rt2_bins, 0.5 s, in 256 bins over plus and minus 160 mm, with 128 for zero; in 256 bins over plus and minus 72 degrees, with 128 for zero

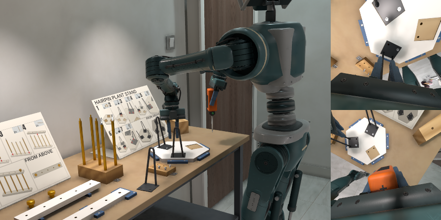R 384 -171 214, 24 20 -95, 65 -76 1, 42. L 432 90 109, -14 15 -98, -74 -67 0, 22. Base. Camera -540 1491 647, 57 -79 -24, -82 -58 -4

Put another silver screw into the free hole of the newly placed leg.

0 128 128 128 128 128 128 181 138 215 122 127 129 137 205 128 128 128
